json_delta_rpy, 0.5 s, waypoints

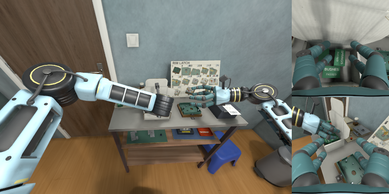R 551 -176 143, 31 89 -34, 95 -32 1, 69, tips 19 -43 131, 19 42 131, -19 43 131, -19 -42 131. L 570 -9 73, 80 2 -60, 16 -97 17, 42, tips 19 29 131, 19 -29 131, -19 -28 130, -19 28 130. Base. Camera 140 9 430, 79 10 -61, 13 -99 0

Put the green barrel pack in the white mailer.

{"right": {"position": {"x": -0.2, "y": 0.1, "z": 0.0}, "thumb": {"thumb_x": 0.0, "thumb_y": 0.0, "thumb_z": -0.1}, "index": {"index_x": 0.0, "index_y": 0.4, "index_z": 0.0}, "middle": {"middle_x": 0.0, "middle_y": 0.1, "middle_z": -0.1}, "ring": {"ring_x": 0.0, "ring_y": -0.4, "ring_z": 0.0}}, "left": {"position": {"x": -43.2, "y": 88.3, "z": 38.7}, "rotation": {"roll": 2.7, "pitch": 3.5, "yaw": 1.0}, "thumb": {"thumb_x": 0.0, "thumb_y": 0.1, "thumb_z": 0.0}, "index": {"index_x": 0.0, "index_y": 0.0, "index_z": -0.1}, "middle": {"middle_x": 0.0, "middle_y": -0.6, "middle_z": 0.1}, "ring": {"ring_x": 0.0, "ring_y": 1.2, "ring_z": 0.9}}}
